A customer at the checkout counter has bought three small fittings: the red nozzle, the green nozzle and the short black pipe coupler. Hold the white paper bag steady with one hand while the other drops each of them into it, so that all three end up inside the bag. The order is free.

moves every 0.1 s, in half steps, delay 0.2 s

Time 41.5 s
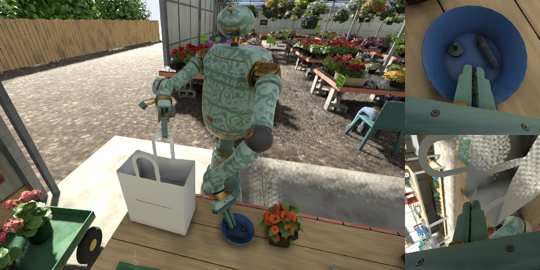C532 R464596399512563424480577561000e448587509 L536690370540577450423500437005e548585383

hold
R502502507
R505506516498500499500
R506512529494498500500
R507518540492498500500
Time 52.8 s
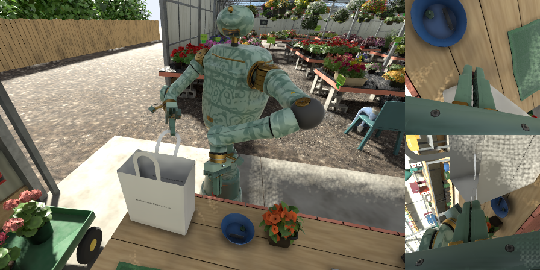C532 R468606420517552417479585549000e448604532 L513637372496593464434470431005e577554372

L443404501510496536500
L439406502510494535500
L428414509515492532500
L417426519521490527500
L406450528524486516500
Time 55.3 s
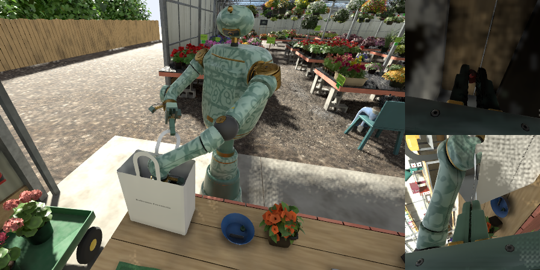C532 R468606420517552417479585549000e448604532 L457675389496600508473507404022e521584397

hold
hold
hold
hold
hold
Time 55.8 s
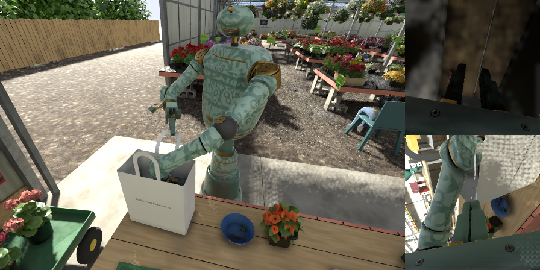C532 R468606420517552417479585549000e448604532 L457676389496600508473506404022e521584398

hold
hold
hold
L499482502
L498464501499500502500
L497438503501500504500
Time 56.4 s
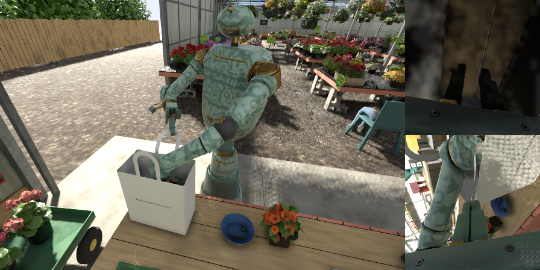C532 R468606420517552417479585549000e448604532 L457676389496600508473506404022e521584397

L496416507503500505500
L496402507503500505500
L496396507503498505500
L495392509503498505500
L495392509502500507500e521436473
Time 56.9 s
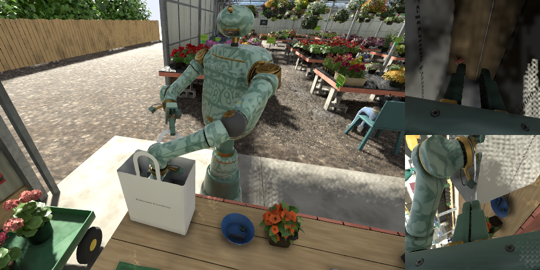C532 R468606420517552417479585549000e448604532 L456656390492599508473506404022e528571386

L500394506502500507500
L508394502500502508500
L523398494495502509500
L540404487489502509500
L559420478482504511500
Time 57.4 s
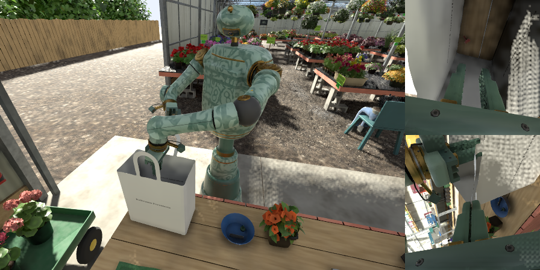C532 R468606420517552417479585549000e448604532 L456627391485598508472504404022e537555379

L571434472479506513500
L584448465475506513500
L591460461473506513500
L596472460474506511500
L598480461472506508500
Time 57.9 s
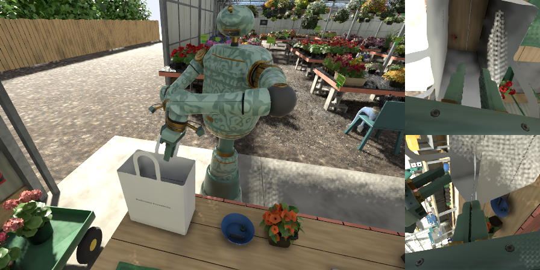C532 R468606420517552417479585549000e448604532 L471610385474596493469485406022e556547373

L599498463475506501500
L600520468478504491500
L596544475481504480500
L589564483485502473500
L574578489492502466500e504510499
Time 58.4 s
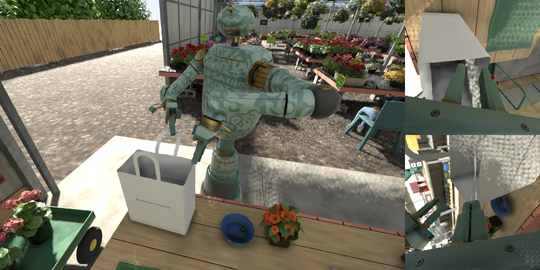C532 R468606420517552417479585549001e448604532 L500608374470591471465462415022e587549374

L562582494495500463500e479506494
L555582498497498461500e463510491
L552582501499498462500e455512490
L550582501498498464500e450516491
L550582501498498464500e442518493
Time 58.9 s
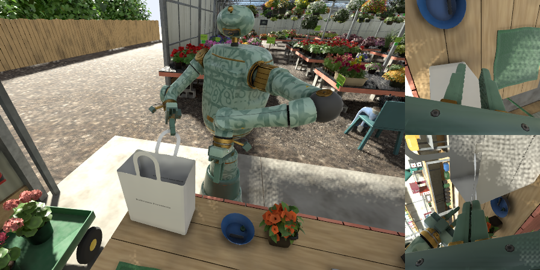C532 R468606420517552417479585549001e448604532 L518629372499594466453469417022e582552373

L549582503498500464500
L549578503498500464500
L549578503498498464500
L547576502498498464500
L546572501498500466500
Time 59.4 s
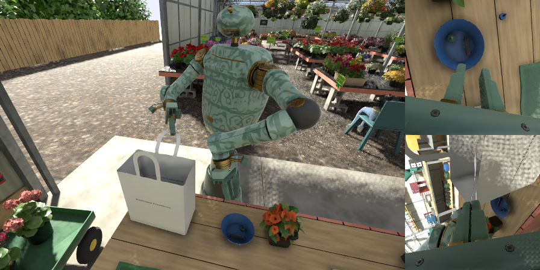C532 R468606420517552417479585549001e448604532 L531651372531588464446485417022e566559372

L541566502499500470500
L533552502499500477500
L521534500498500485500
L510514501499500491500
L504504501
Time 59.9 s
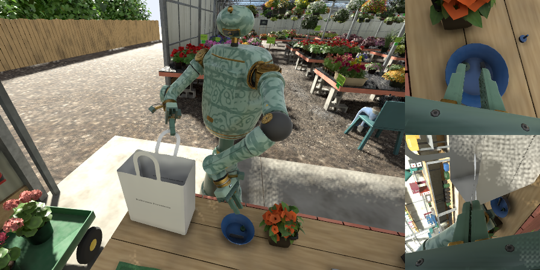C532 R468606420517553417479585549001e448604532 L541668372554576463444499417022e554571375

hold
hold
hold
hold
hold
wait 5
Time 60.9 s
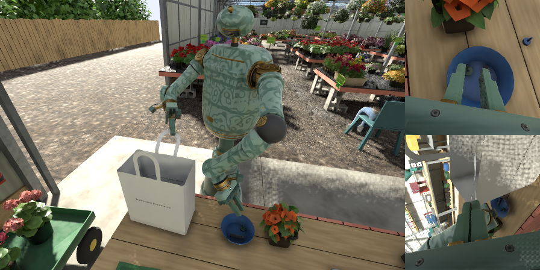C532 R468606420517552417479585549001e448604532 L542670372555574463444500417022e553572376

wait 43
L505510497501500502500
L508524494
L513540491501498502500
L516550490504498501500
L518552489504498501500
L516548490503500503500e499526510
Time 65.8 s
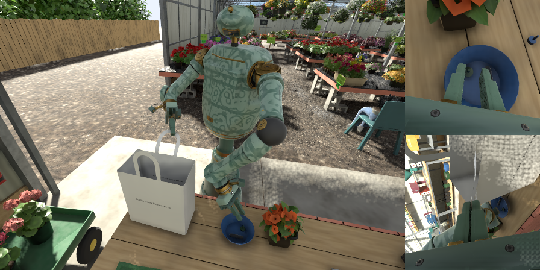C532 R468606420517552417479585549001e448604532 L544676370555575464445500416022e554575377

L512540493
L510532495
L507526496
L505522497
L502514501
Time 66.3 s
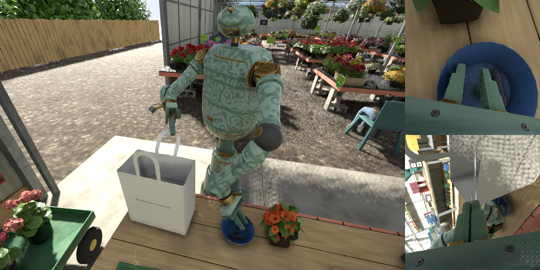C532 R468606420517552417479585549001e448604532 L548688368554577466445501416022e554583380

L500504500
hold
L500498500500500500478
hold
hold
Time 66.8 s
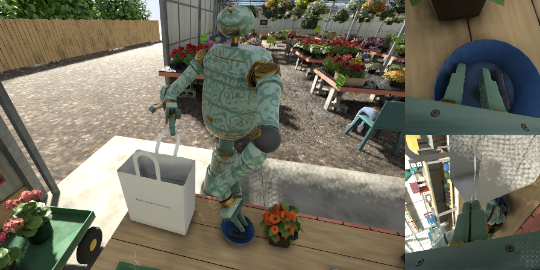C532 R468606420517552417479585549001e448604532 L548690368554577466445501416020e554584380

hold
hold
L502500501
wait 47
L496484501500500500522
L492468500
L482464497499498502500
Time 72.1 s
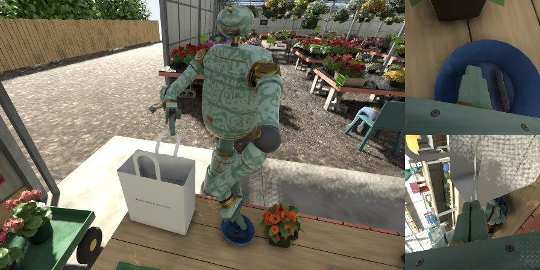C532 R468606420517552417479585549001e448604532 L548690368554577466445501416000e554584380

L471472498
L465486498
L465502498
L478516497498498499500
L495524496
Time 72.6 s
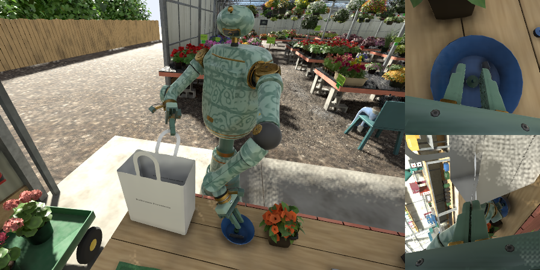C532 R468606420517552417479585549001e448604532 L541683367554577466446501416022e552580379

L506528495500500500500
L507524496
L505514497
hold
hold
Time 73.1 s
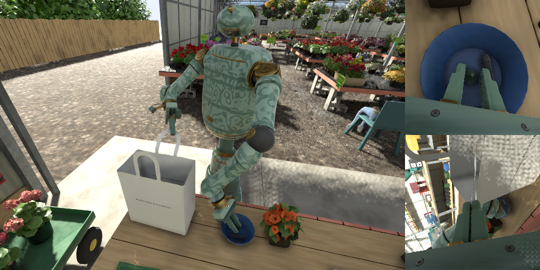C532 R468606420517552417479585549001e448604532 L541690366554577466446501416022e549586382

L501500502500500500478
hold
hold
hold
hold
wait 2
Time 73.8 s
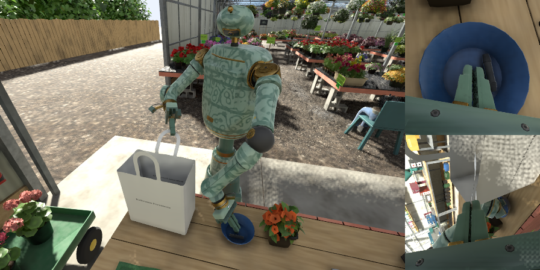C532 R468606420517552417479585549001e448604532 L541690366554577466446501416004e549586382

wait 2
L498482501
L495462503
L489436503499500504500
L480414504500500508500
L467402505501500517500
L457402504500500527500e546424472
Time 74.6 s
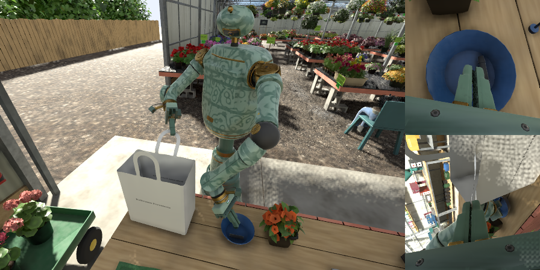C532 R468606420517552417479585549001e448604532 L539680367552578466446499416004e551580379

L451404504500500534500e553430478
L447406503502500536500
L443406501501500538500
L441406501501500538500
L443406501501502538500
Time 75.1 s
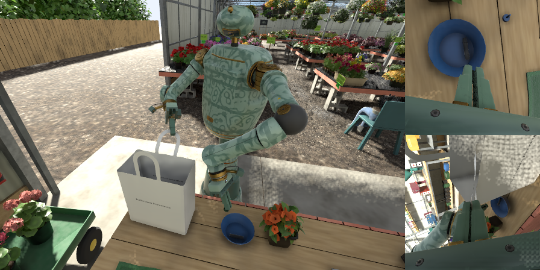C532 R468606420517552417479585549001e448604532 L526654368529590467448485416004e564561372

L443404501499502537500
L441402501498502539500
L441402503500500540500e538476505
L438402504503500539500e530476505
L433404507503500537500
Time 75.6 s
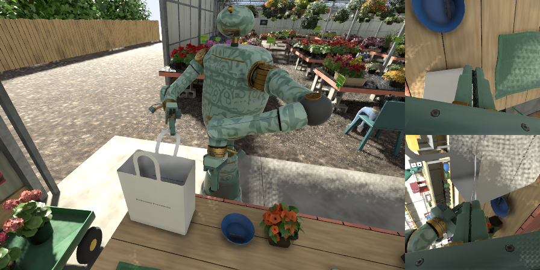C532 R468606420517552417479585549001e448604532 L509626368492594467456467416004e581552373

L424418515507500531500
L413432524513498527500
L402456535520496517500
L399480542525496508500
L401504549528496498500e393494501
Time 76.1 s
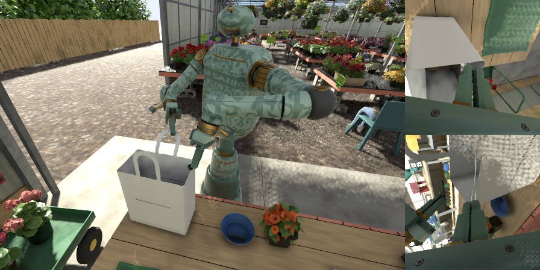C532 R468606420517552417479585549001e448604532 L488607373469592476467465412004e575547372

L406524553530494490500e385500507
L411540552529494486500e382514516
L418556548529494486500e390526523
L433574540525496487500e404542527
L449590530519496487500
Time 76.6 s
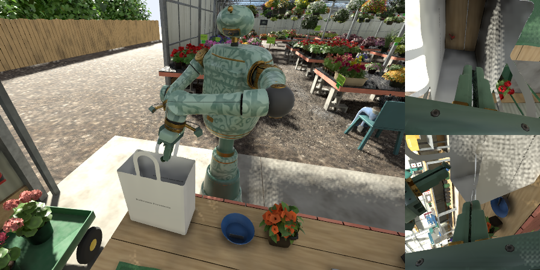C532 R468606420517552417479585549001e448604532 L463614387478598500470493405004e546549375

L468602517512498489500
L484608505507498492500
L499612498500500492500
L506614494498500493500
L509612490496500493500
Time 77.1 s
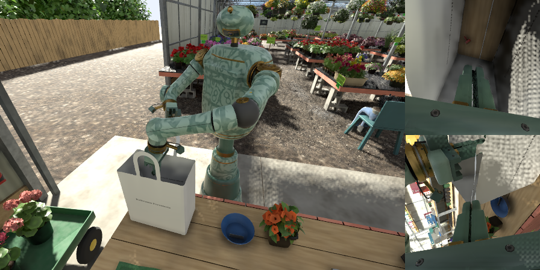C532 R468606420517552417479585549001e448604532 L455637391488599510472507404004e532561381

L509614490496500493500
L509610490496500493500
L509600490495500494500
L509578492
L508554494497502497518
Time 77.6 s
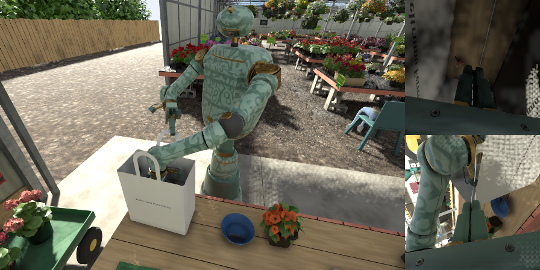C532 R468606420517553417479585549001e448604532 L456669390495599509473507404004e523580394

L506526495
hold
hold
hold
hold
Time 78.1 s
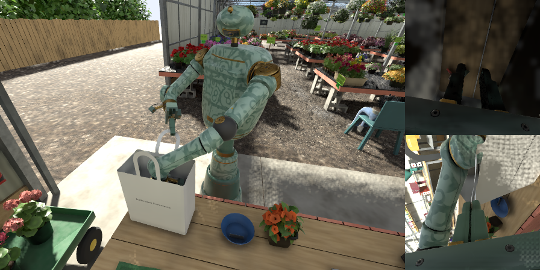C532 R468606420517552417479585549001e448604532 L457676389496600508472506404022e520585398

hold
hold
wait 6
L499484502500500500505
L499464504501498502500
L497436503501498504500
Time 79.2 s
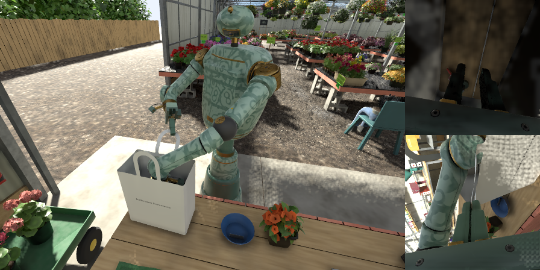C532 R468606420517552417479585549001e448604532 L457676389496600507472506404022e521584397

L496416505501500504500
L496400507503500505500
L495394509503500505500
L495392509502500507500
L498392508502500507500
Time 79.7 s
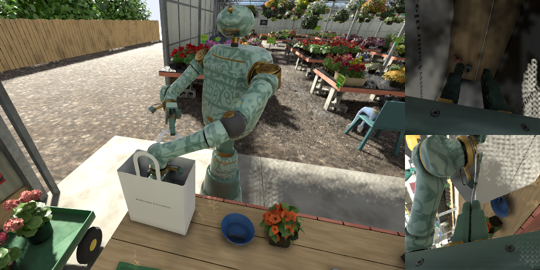C532 R468606420517552417479585549001e448604532 L456658390493599508473506404027e526574388

L501392504502500507500
L506392500500500506500e528438477
L520398489493500508500
L536404478488502511500
L555418464482502511500
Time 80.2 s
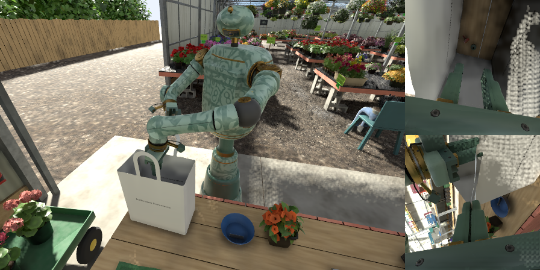C532 R468606420517552417479585549001e448604532 L456627391485599508473503404027e536555379

L567430453478502512500
L577446446473502513500
L585460442471504512500
L589476441472504508500
L591492442472502502500
